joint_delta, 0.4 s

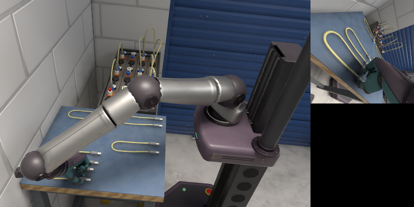R joints -31 76 -1 41 -19 101 115, 547 218 16, -42 1 -91, -1 -100 0, 4, tips 15 33 124, 15 60 126, 6 43 74, -10 40 66, -22 39 59. Torso joints 717. Base. Camera 332 763 792, -2 -79 -61, -100 -5 9

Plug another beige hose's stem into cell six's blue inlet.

R500504500496500500500496t502514495i503484495m500500497r500500497l501500498
